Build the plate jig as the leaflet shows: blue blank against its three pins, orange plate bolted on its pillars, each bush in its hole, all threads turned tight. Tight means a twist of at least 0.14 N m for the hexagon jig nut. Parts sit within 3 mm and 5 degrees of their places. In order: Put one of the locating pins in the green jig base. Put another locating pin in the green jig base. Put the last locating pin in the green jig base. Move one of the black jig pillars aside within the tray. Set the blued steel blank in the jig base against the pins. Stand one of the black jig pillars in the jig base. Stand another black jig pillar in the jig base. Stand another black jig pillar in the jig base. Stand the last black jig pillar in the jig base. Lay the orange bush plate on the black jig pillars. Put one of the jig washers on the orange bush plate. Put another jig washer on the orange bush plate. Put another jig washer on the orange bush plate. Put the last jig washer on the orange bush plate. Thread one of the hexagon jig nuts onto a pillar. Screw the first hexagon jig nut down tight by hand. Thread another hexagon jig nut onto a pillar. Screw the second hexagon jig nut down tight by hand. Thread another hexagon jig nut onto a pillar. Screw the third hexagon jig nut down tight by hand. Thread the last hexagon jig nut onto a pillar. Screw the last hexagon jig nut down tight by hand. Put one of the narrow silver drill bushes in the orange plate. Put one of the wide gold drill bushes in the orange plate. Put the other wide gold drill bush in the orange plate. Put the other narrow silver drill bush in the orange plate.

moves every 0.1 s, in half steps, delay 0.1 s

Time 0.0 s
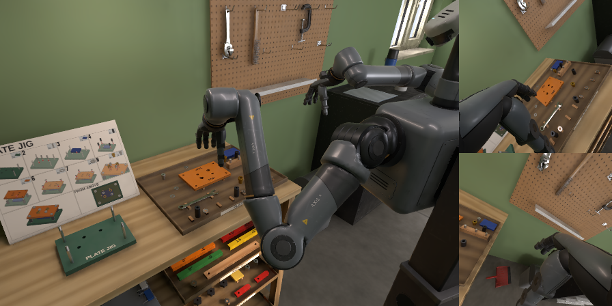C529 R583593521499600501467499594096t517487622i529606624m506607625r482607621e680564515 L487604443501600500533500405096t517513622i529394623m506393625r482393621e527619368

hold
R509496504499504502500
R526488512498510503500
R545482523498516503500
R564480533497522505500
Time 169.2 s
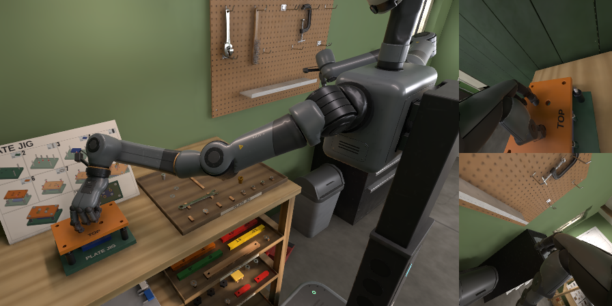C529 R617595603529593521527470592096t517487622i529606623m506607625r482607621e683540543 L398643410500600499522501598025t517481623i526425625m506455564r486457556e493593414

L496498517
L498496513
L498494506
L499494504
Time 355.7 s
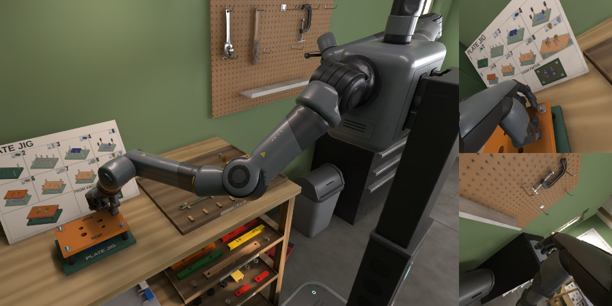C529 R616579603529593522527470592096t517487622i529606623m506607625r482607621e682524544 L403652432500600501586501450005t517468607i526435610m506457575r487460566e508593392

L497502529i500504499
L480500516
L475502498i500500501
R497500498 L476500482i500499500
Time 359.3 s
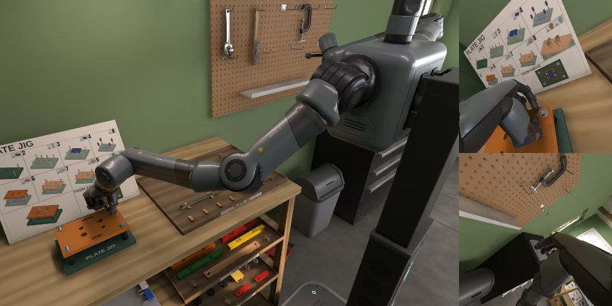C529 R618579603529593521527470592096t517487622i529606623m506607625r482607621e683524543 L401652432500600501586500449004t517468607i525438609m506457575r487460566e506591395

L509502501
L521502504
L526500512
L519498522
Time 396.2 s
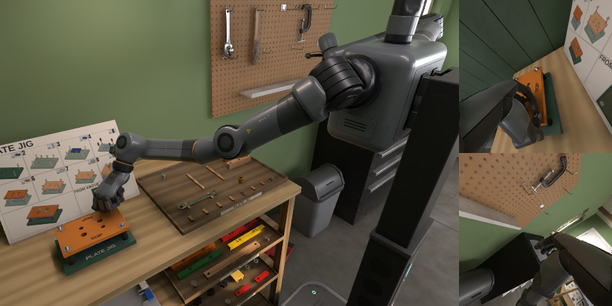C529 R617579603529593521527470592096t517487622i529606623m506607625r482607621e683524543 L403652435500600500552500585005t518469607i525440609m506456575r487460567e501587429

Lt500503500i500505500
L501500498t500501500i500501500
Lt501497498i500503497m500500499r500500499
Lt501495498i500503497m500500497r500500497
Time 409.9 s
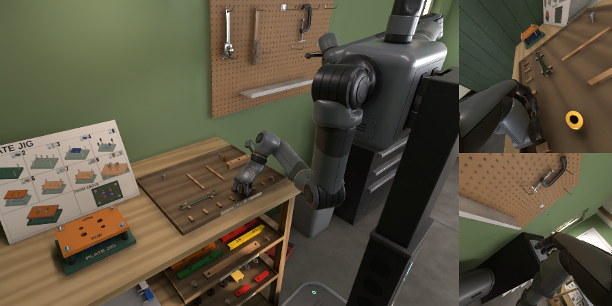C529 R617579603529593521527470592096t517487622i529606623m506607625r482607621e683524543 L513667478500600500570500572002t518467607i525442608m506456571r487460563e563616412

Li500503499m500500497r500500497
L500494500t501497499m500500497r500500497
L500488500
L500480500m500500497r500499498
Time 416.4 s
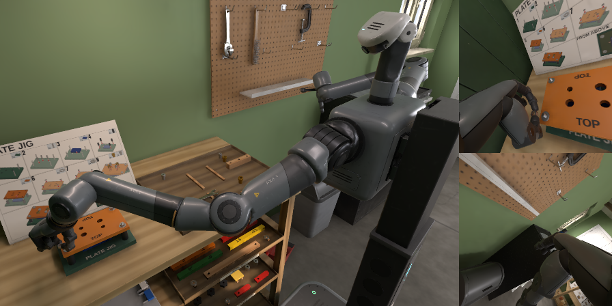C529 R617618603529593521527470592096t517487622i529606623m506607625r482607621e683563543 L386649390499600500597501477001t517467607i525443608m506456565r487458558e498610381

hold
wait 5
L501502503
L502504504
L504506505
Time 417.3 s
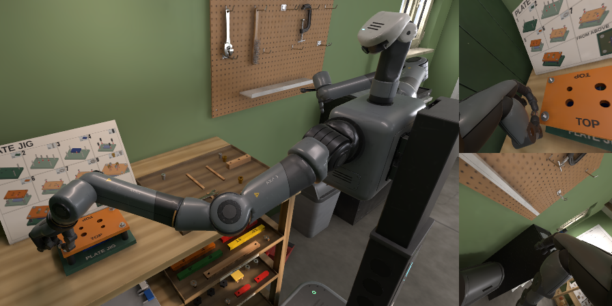C529 R617618603529593521527470592096t517487622i529606623m506607625r482607621e683563543 L386649390499600500597500477001t517467607i525443608m506456565r487458558e498610381

L506506506
L504506508
L504506508
L504504505
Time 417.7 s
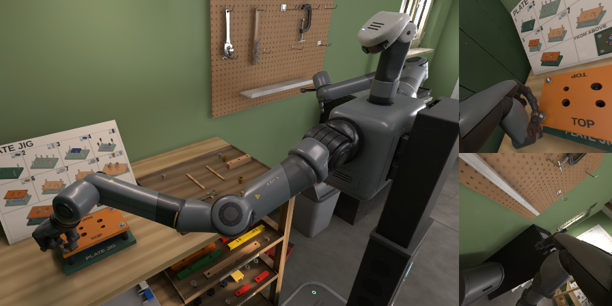C529 R617618603529593521527470592096t517487622i529606623m506607625r482607621e683563543 L387650391499600500597500477001t517467607i525443608m506456565r487458558e499611380

hold
L500502500
L500506500
L500510500
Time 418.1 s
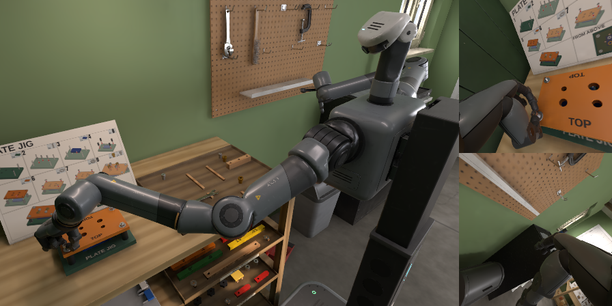C529 R617618603529593521527470592096t517487622i529606623m506607625r482607621e683563543 L387651392499600500597500477001t517467607i525443608m506456565r487458558e500612380

L500510500
L500508500
hold
L500500500
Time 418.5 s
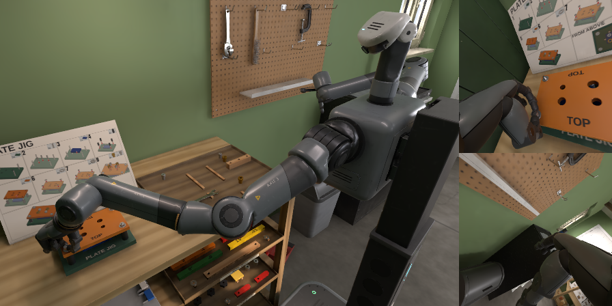C529 R617618603529593521527470592096t517487622i529606623m506607625r482607621e683563543 L387653392500600500597500477001t517467607i525443608m506456565r487458558e500612380

hold
R500500500 Lt502497500
Lt501499500i500502499
Lt500500499i500499500
Lt500501499
Lt500502500i500498500
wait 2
L501496506t500499500i500499500m500500502r500501501
L501492513t500499500i500499500m500500505r500501505
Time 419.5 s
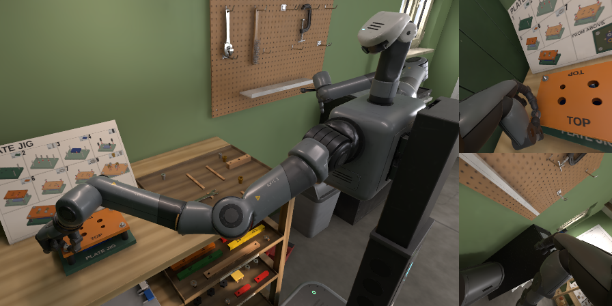C529 R617618603529593521527470592096t517487622i529606623m506607625r482607621e683563543 L387653392500600500597500477005t517469607i525440608m506456565r487458558e500612381

L496492514i500499500m500500506r500501505
L486496507m500500505r500501504
L483500493t500499500
L484502480
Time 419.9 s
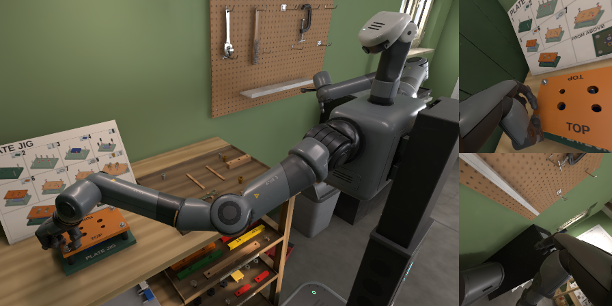C529 R618618603529593521527470592096t517487622i529606623m506607625r482607621e683563543 L386652394500600500597500477008t517472609i525439608m506456572r487459563e499612382

L490502472t499495498
L500504471t499494498
L513506484
L524500499t500499500m500500501r500500501
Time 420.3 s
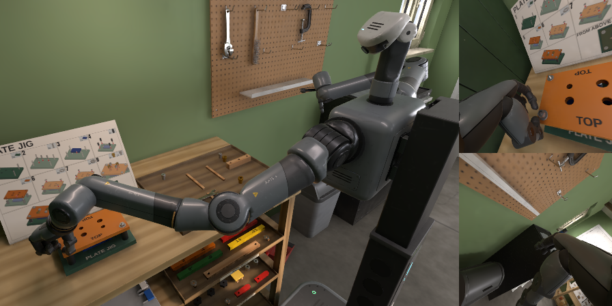C529 R617618603529593521527470592096t517487622i529606623m506607625r482607621e683563543 L386652389500600500597500477004t517468607i525439608m506456572r487460564e498610382

L524496514t500501500m500500502r500500502
L517496526r500500502
L504500529
L493504524
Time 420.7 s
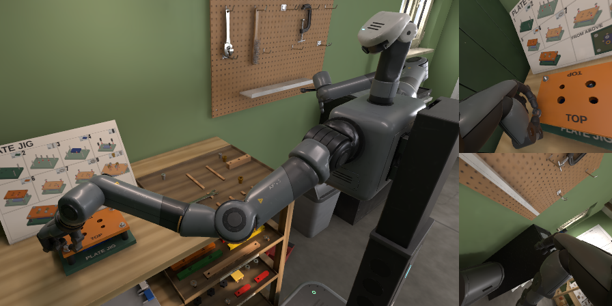C529 R617618603529593521527470592096t517487622i529606623m506607625r482607621e683563543 L389652393499600500597501477005t517468607i525437609m506456574r487460566e501613378

L483500515
L478500500r500500501
L480500487
L484500473t499498500
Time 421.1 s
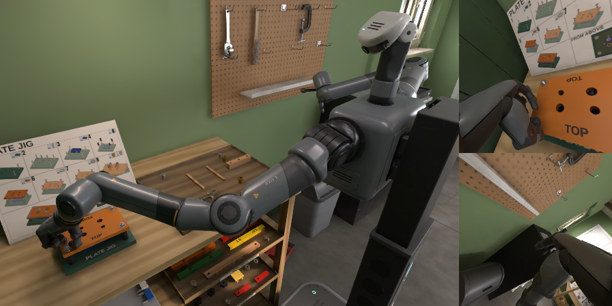C529 R618618603529593521527470592096t517487622i529606623m506607625r482607621e683563543 L386652395500600500597500477007t519471608i525439608m506456574r487460566e499612382

L492502466
R493498496 L501502460t496495499i500500501
R492496494 L510504471t495493497
L522504493m500500501
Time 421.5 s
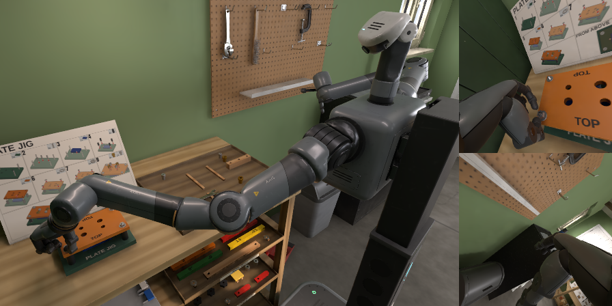C529 R617618603529593521527470592096t517487622i529606623m506607625r482607621e683563543 L386652389499600500597500477005t518469608i525439609m506456574r487460567e498610382

R503500502 L522498517t499500500
L515494532t500501500
R506502502 L506498538i500502498
L495502533t501501500i500505497
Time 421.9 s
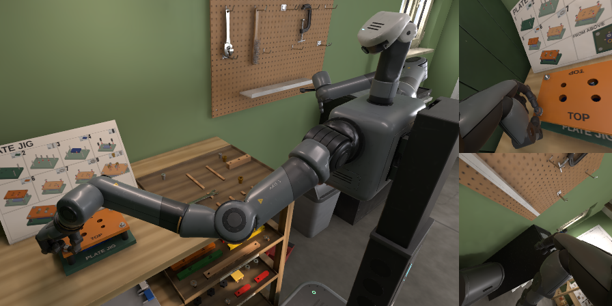C529 R617618603529593522527470592096t517487622i529606623m506607625r482607621e682563544 L389652392499600500597501477006t517468607i525436611m506456575r487460567e501613378

L483500518
L477500499
R497500501 L479500481i500500501
L486500471
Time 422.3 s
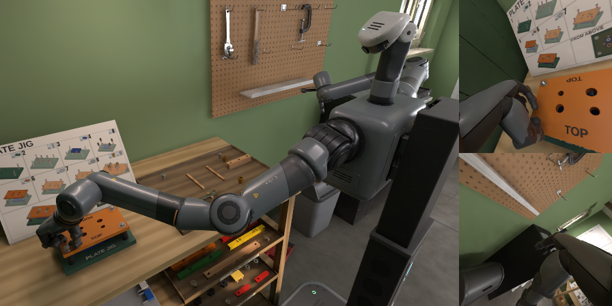C529 R618618603529593521527470592096t517487622i529606623m506607625r482607621e683562543 L386652395500600500597500477008t519472608i525439608m506456575r487460567e498612382

L494502465t496496499
R493496496 L503502459t496495499
R491494492 L511502466t495493498
L519504489t497496498
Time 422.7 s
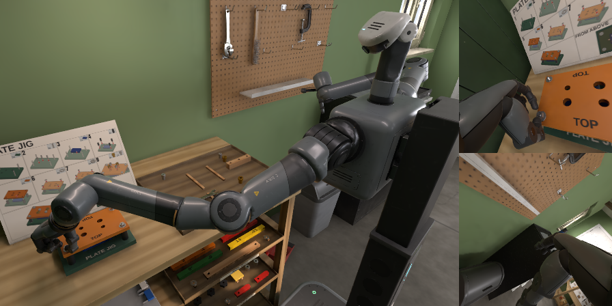C529 R618618603529593521527471592096t517487622i529606623m506607625r482607621e683563543 L386651389499600500597501477006t518470608i525439609m506456575r487460567e498610382

L522500514t499500499
R508504506 L517496533t500501500
L505498539
R508502503 L494500537500502500500i499505497
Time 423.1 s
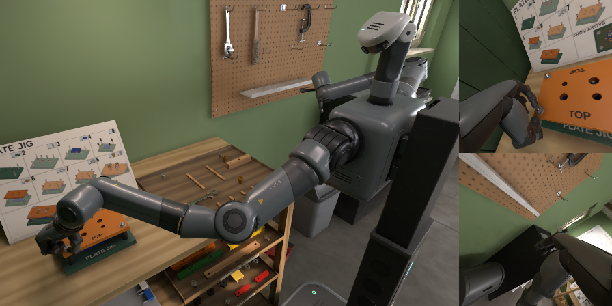C529 R617618603529593522527470592096t517487622i529606623m506607625r482607621e682563544 L389652391499600500597501478006t517468607i526435611m506456575r487460567e502613378

L484500521i500503498
L477500502
R497498498 L478500483i500499500
R496500499 L485500468i500499501
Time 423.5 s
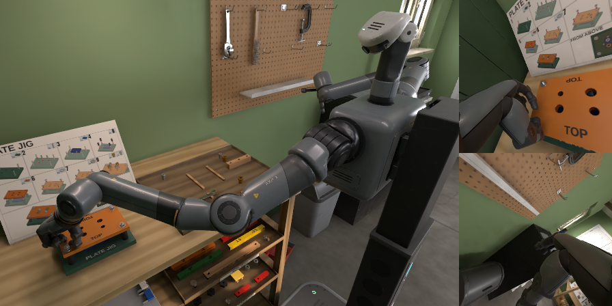C529 R618618603529593521527470592096t517487622i529606623m506607625r482607621e683562543 L386652396499600500597501477007t519471608i525439608m506456575r487460567e498612383

L496502463
R493496496 L506502456t496497499
R491494492 L507502457t491497499
L504502462t489498499
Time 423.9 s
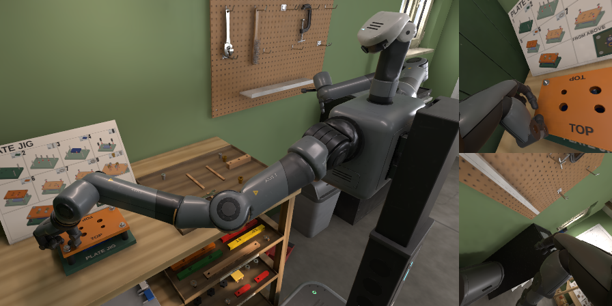C529 R618619604529593521528471592096t517487622i529606623m506607625r482607621e683563543 L386652393499600500597501476006t526470608i525438609m506456575r487460567e498611383

R493494493 L499502473500498500500t489496498
R497498498 L499504497t499499500
R508504506 L499498516500502500500t502501500
R516504506 L499496519
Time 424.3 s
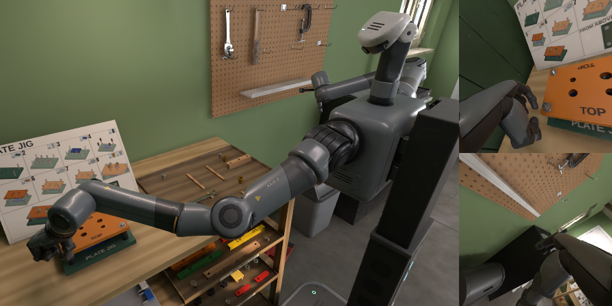C529 R615618603529593522527470592096t517487622i529606623m506607625r482607621e681563544 L386652386499600500598501478004t515468607i525438609m506456575r487460567e499611380

L501498510
hold
hold
R497500501 L499500497
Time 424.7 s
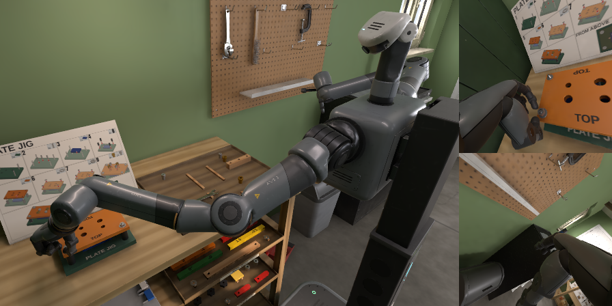C529 R618618603529593522527470592096t517487622i529606623m506607625r482607621e683562543 L386652389499600500597501477005t517469607i525438609m506456575r487460567e499611381

L504498498
R499500502 L513498502
L519500508
L518500517
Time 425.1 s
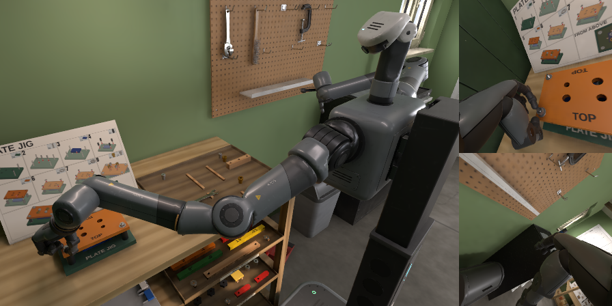C529 R618618603529593521527470592096t517487622i529606623m506607625r482607621e683563543 L388652390499600500597501477006t517469607i525438610m506456575r487460567e500612380

L511502527i500502499
L500504529i500503498
L487502523i500503498
L478498507i500501500
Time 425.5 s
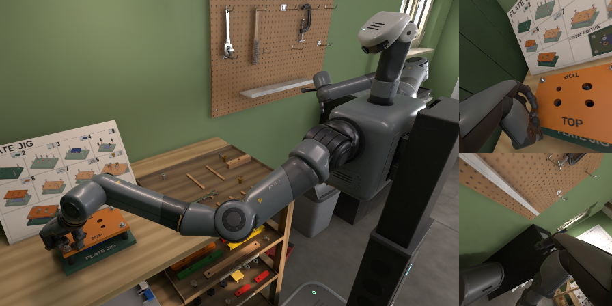C529 R618618603529593521527470592096t517487622i529606623m506607625r482607621e683563543 L389652395499600500597501477006t517469607i525438609m506456575r487460567e501614379

R498500499 L477500492
L484500477t500499500
L488502468
L497502464t496495499
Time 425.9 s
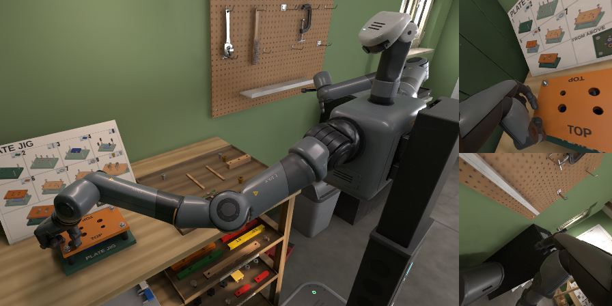C529 R618618604529593521527471592096t517487622i529606623m506607625r482607621e683563543 L386651394500600500597501477009t522473609i525439609m506456575r487460567e498611383

R492496494 L506504463t496494498
L516506484t497496498
R500500500 L523500506t499499500e522512474
R507502504 L521494526t500501500
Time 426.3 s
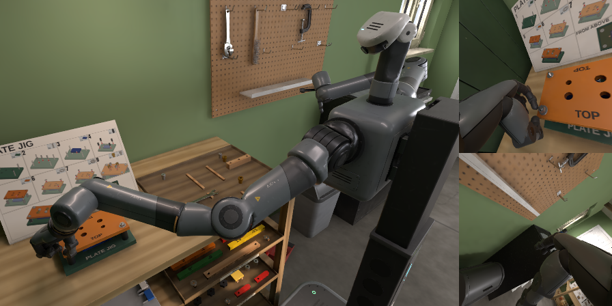C529 R616618603529593522527470592096t517487622i529606623m506607625r482607621e682563544 L387653388499600500597501477004t517468607i525439609m506456575r487460567e500612380

L513496535i500501499
R506502502 L501500539i500505497
L487502527i499505498
L477500509i500501499
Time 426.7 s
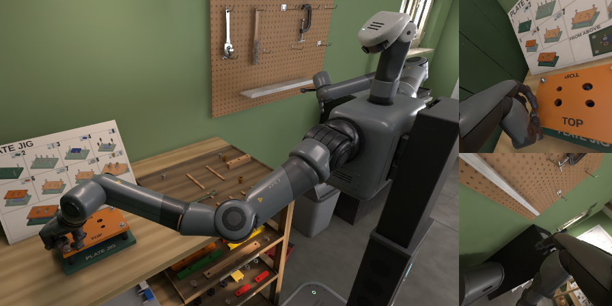C529 R618618603529593521527470592096t517487622i529606623m506607625r482607621e683562543 L389652395499600500597501477005t517469607i525438609m506456575r487460567e501613379

R497498498 L478502490i500500501
L485500476i500499501
R497500501 L490500464
R494498498 L499502458t496496499
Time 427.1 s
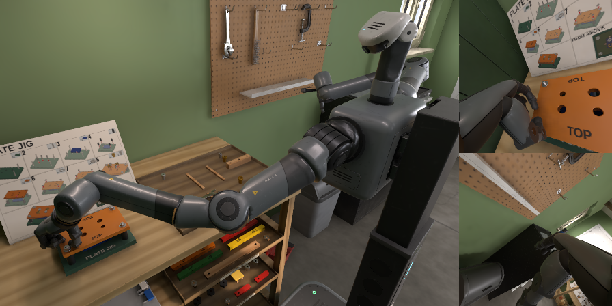C529 R618618603529593521528471592096t517487622i529606623m506607625r482607621e683562543 L385652395500600500597501476008t522472608i525439609m506456575r487460567e497610383

L509502458t493495499
R493494493 L517502468t491494498
R493496493 L521502494t496497499
R502500501 L516500523t500501500
